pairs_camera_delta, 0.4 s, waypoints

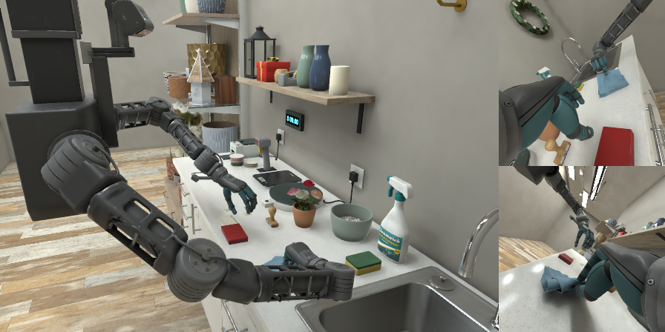R 107 295 1014, -29 54 79, -35 -83 44, 0, tips 14 29 124, 18 43 123, 6 45 63, -10 43 55. L -28 157 1216, 30 94 14, -76 15 63, 52, tips 15 -13 124, 21 -81 125, 4 -81 126, -13 -81 121. Base. Camera 1571, 0 -94 -33

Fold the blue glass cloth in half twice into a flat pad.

R: position x=+0 y=+0 z=+0 grip=-1 thumb thumb_x=+3 thumb_y=+17 thumb_z=-5 index index_x=+2 index_y=-12 index_z=-6 middle middle_x=+0 middle_y=+0 middle_z=+1 ring ring_x=+0 ring_y=-1 ring_z=+1 | L: position x=+22 y=+5 z=-12 rotation rx=-6.0 ry=-7.8 rz=-14.2 grip=-1 thumb thumb_x=+0 thumb_y=+0 thumb_z=+0 index index_x=+0 index_y=-1 index_z=+0 middle middle_x=+0 middle_y=+0 middle_z=+0 ring ring_x=+0 ring_y=+1 ring_z=+0 | base forward=+0 left=+0 turn_left=+0.0
